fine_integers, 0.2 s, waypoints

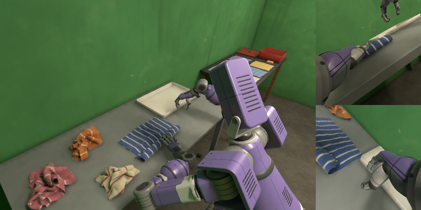R 575 -305 953, 0 0 -100, 94 35 0, 54, tips 15 12 124, 21 81 125, 4 81 125, -12 81 122. L 440 -31 824, 42 -26 -87, -86 20 -47, 29, tips 55 -104 74, 27 -143 97, 5 -153 102, -17 -145 97. Base. Camera 5 653 1702, 53 -64 -56, -75 -66 5
57461,-30545,95301,-17928,-25773,39,5374,1491,1242,12421,2098,8102,12535,388,8131,12543,-1248,8130,12155,43973,-3097,82365,-17414,22837,-7097,2941,5512,-10383,7419,2658,-14340,9679,476,-15309,10218,-1722,-14456,9717,0,0,0

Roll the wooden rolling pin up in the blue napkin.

57460,-30543,95299,-17927,-25773,38,5374,1531,1221,12416,2094,8094,12537,391,8125,12548,-1245,8130,12152,44420,-3109,82146,-17416,22837,-7099,2942,5511,-10379,7424,2660,-14263,9758,481,-15320,10205,-1749,-14407,9701,-4,-24,0
